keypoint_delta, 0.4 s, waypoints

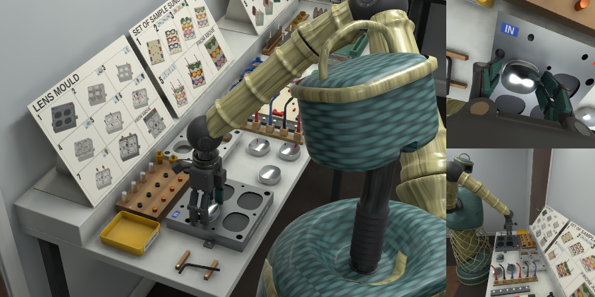R -47 1062 1200, 0 100 0, 41 0 91, 76. Base. Camera 1115, 0 59 81, 100 1 0

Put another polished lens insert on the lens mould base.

R523470525501501500502501499 B500500500
